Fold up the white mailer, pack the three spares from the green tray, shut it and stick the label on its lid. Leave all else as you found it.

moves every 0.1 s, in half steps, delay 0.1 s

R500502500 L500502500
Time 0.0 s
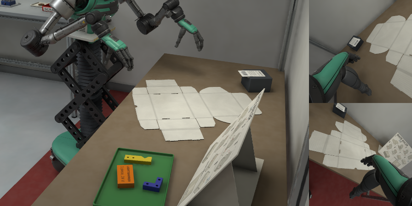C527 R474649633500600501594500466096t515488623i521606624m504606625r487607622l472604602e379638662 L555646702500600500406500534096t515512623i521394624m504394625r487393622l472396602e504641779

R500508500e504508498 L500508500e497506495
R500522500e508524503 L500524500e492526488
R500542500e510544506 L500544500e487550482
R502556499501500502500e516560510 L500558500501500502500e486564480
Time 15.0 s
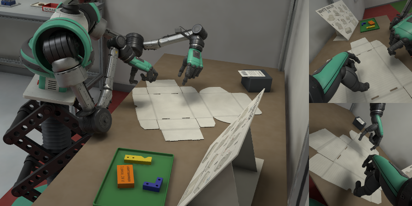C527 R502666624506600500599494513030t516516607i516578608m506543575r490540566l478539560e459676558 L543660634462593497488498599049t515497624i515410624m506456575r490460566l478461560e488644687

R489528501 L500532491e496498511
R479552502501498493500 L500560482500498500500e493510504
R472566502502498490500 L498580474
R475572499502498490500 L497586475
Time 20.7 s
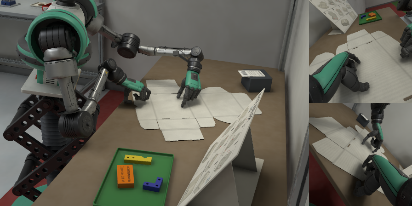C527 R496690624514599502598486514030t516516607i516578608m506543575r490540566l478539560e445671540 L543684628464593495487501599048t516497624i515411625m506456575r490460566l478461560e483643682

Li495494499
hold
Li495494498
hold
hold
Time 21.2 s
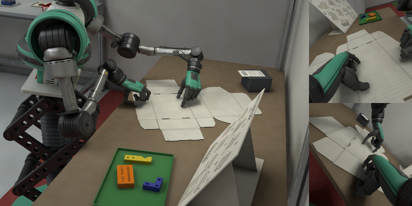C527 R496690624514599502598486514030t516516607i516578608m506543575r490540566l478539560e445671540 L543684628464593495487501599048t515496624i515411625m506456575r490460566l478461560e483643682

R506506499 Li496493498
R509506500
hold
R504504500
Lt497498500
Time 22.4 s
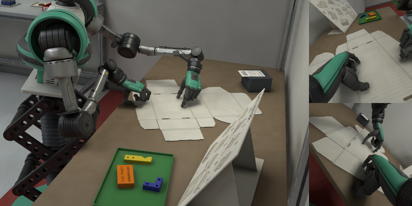C527 R497690624514599502598486514030t516515607i516578608m506543575r490540566l478539560e445671540 L543684628464593496487500599048t515496624i515410624m506456575r490460566l478461560e484643682

R513504500
R513504500
R512504501
R512504501 Lt497499499
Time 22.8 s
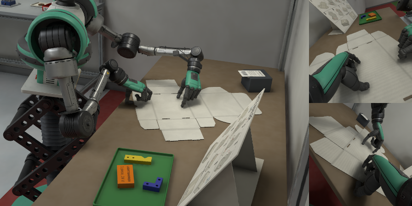C527 R498690624514599502598486514030t516515607i516578608m506543575r490540566l478539560e446671540 L543684628464593495487501599048t516496624i515411625m506456575r490460566l478461560e483643682

R512504501
R513506500 Li496493498
R513506500 Lt497499500
R504504500
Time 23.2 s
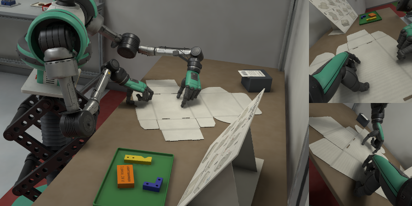C527 R499690625514599502598486514031t515515607i516578608m506543575r490540566l478539560e446671541 L543684628464593494487501599048t516496623i515410625m506456575r490460566l478461560e483644682

R504506498
Rt500502499
hold
hold
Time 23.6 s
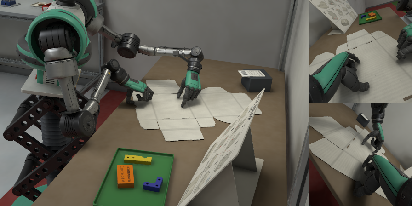C527 R499690625514599502598486514030t516515607i516578608m506543575r490540566l478539560e446671541 L543684628464593495487500599048t516496623i515410624m506456575r490460566l478461560e483643682

hold
R509506500 Lt497500501
R512506501
R516506501
R519506502
R518508500 Li496493500
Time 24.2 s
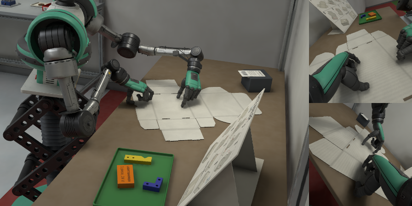C527 R500690625514599502598486514032t516514607i516578608m506543575r490540566l478539560e446671541 L543684628464593495487500599048t515496624i515410624m506456575r490460566l478461560e484643682

Rt500503499
R515506499t500504499
R515502499
R515498499t500505498
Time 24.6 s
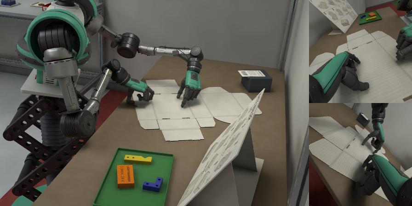C527 R500690625513599502598487514033t516513608i516578608m506543575r490540566l478539560e447671541 L543684628464593495487500599047t515496624i514411625m506456575r490460566l478461560e483643682

R515492499
R516484501t499506497 Li497492498
R516478501 Lt499499500i499497499
R519472502t498506497 Lt501494500i501505501m500500498r500500499l501500499
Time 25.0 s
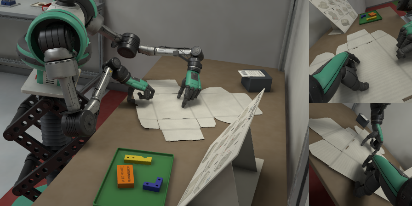C527 R501688625513599502598486514032t517514608i516578608m506543575r490540566l478539560e447671542 L544684628464593495486500599049t514496624i514408625m506456575r490460566l478461560e484643682

R523468502 Lt501490500i501511501m500500497r500500497l501500497
R530468503t498506496 Lt501492500i501509501m500500497
R535468503t498507496 Lt500493500i500507501m500500497r500500497l501500497
R538472504 L495538503t500494500m500500497r500500497l500500497
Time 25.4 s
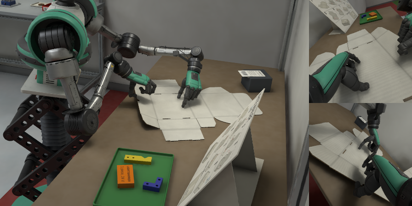C527 R503681625514599502598486514030t516515608i516578608m506543575r490540566l478539560e449671545 L544684628465593495486500599048t515496624i515410625m506456572r490460564l479461557e484643682

R529480504t500500499 Li500505501m500500497r500500497
R521486503t501496502 Lt499496500m500500497l500499498
R516490501t501495502 Li499504500r500499498
L492538502t498495500i499505500
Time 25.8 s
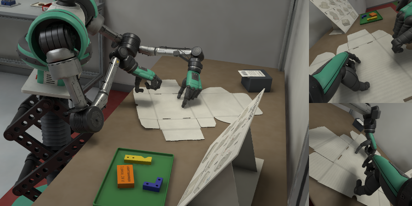C527 R508676626514599502598486514027t516518606i516578608m506543575r490540566l478539560e453670548 L544684628464593494486501599047t517495624i516410626m506456568r490460561l479460554e484643682

Li499506500
Li499505501
R503504501 Lt498496501i499504501
Li499503501m500500501r500500501l500500501
Lt498497500
Lt498496500i499504500
R493504499e505498496 Li499505500
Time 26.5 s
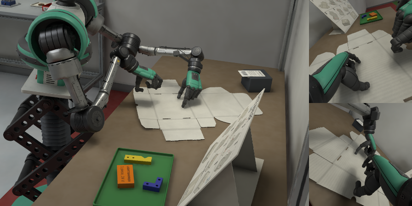C527 R509676626514599502598486514030t516516607i516578608m506543575r490540566l478539560e454670548 L544684628464593494486501599047t517496624i516410626m506456568r490459561l479460555e484643682

R479504497
R461508492 Li499504500
R452514492
R457518494 Lt498497501i499503501
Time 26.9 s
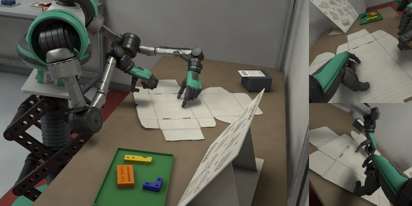C527 R503676625514599502598486514030t516516607i516578608m506543575r490540566l478539560e453670547 L544684628464593494486501599048t517496624i516410625m506456568r490459561l479460555e484643682

R471518496 Li499502501m500500501r500500501l500500501
R488514497 Lt499498500m500500502
R497508499 Lr500500502
Lt499498500i499503500l501500501
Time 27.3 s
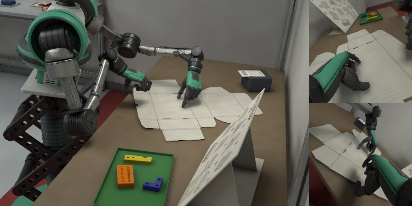C527 R497678624514599502598486514030t516516607i516578608m506543575r490540566l478539560e448671544 L544684628464593494486501599048t517496624i516410625m506456570r490459562l478460556e484643682

hold
hold
R507518501
R510532502 Li499502500
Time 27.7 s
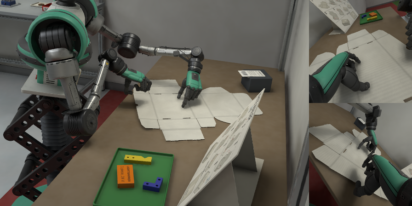C527 R497678624514599502598486514030t516516607i516578608m506543575r490540566l478539560e448671544 L544684628464593494486501599048t517496624i516410625m506456570r490459563l479460556e484643682

R510542502
R505540502 Lt498498500i499501501m500500501
R503528501 Lt498499500l500501501
Lr500500501
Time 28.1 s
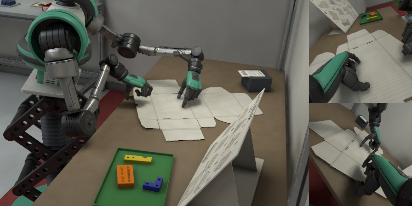C527 R498685624514599502598486514030t516516607i516578608m506543575r490540566l478539560e447671542 L544684628464593494486501599048t517496624i516410625m506456571r490459563l479460557e484643682

Lm500500501
Lt498498500i499502500
Li499503500
Lm500500499r500500499l500499499
R504508500
R504510500 Li499502501
R503512501
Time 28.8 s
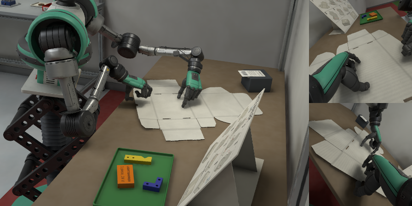C527 R498686624514599502598486514030t516516607i516578608m506543575r490540566l478539560e446671542 L544684628464593494486501599048t517496624i516410625m506456571r490459563l479460557e483643682

R503512501
R503512501 Ll500500501
R504512498 Li499503500
R504512498 Lt498497501l501500500
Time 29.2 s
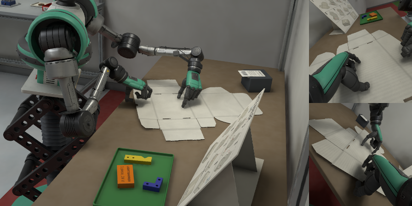C527 R498688625514599502598486514030t516516607i516578608m506543575r490540566l478539560e446671541 L544684628464593494486501599048t517496624i516410626m506456571r491459563l478460557e483643682

R504512500 Lm500500499
R503512501 Lr499500499
R503512501 Ll500500499
R503512501 Lt498498500
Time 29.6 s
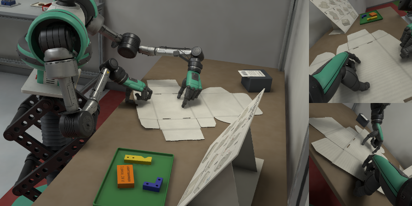C527 R498689624514599502598486514030t516516607i516578608m506543575r490540566l478539560e445671541 L544684628464593494486501599048t517496624i516410625m506456570r490459563l479460557e484643682

Li499502501
Lm500500501r500500501l500500501
hold
Li499502500
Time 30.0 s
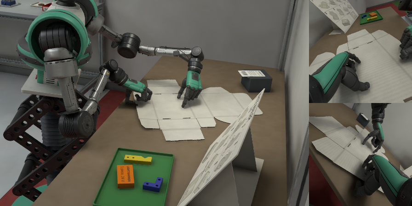C527 R498690624514599502598486514030t516516607i516578608m506543575r490540566l478539560e445671541 L544684628464593494486501599048t517496624i516410625m506456570r490459562l479460556e483643682

Lt498497500i499504500
Lt498495500i499505500m500500499r500500499l501500499
R504506500 Lt498496500m500500498r500500498l501500498
R504508500 Li499504501
R504510498 Lt498497501i499503501
R502504499
Lm500500501r500500501l500500501
R504504500t500499500
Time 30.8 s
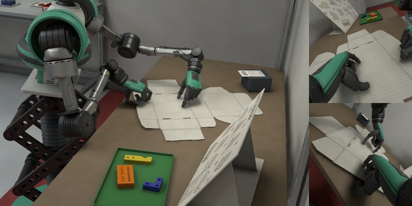C527 R498690624514599502598486514030t516516607i516578608m506543575r490540566l478539560e445671541 L544684628464593494486501599048t517496624i516410626m506456569r490459561l479460555e484643682

Li499502500
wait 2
R504504500 Li499503501
R507504501
hold
R510504502 Li499503500
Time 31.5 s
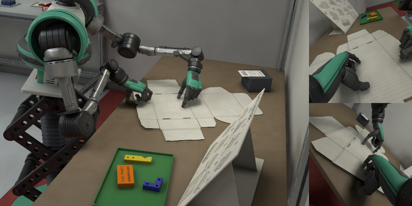C527 R498690624514599502598486514030t516515607i516578608m506543575r490540566l478539560e445671541 L544684628464593494486501599047t517496624i516410626m506456570r490459562l478460556e484643682

R509504500 Lt499493500i500507500m500500499r500499499l500500499
R509504500 Lt499491500i500509500m500500497r500499497l500499498
R509504500 Lt499492500i500508501
R510504502 Lt498493500i499507501m500500497r500499497l501499498
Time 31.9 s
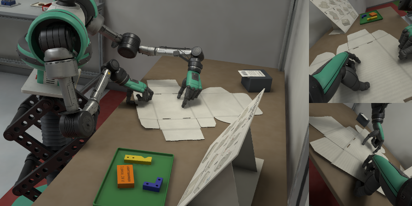C527 R499690624514599502598486514030t516515607i516578608m506543575r490540566l478539560e445671541 L544684628464593494486501599048t517496624i516410625m506456568r490459560l478459555e484643682

R510504502 Lt498495500i499505500m500499498l501500498
R509504500 Li499505500m500499499r500500499l501500499
R509504500 Lt498496500m500500501r500500501l500501500
R503504501 Li499504500l500501501
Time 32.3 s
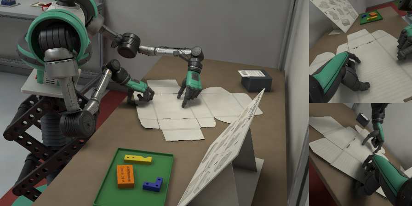C527 R500690625514599502598486514031t516515607i516578608m506543575r490540566l478539560e446671541 L544684628464593494486500599048t517496624i516410625m506456566r490458558l479459553e484643682

Rt500501500 Lt499496500i499504501m500501502r500500502l500501502
Lm500500502
hold
hold
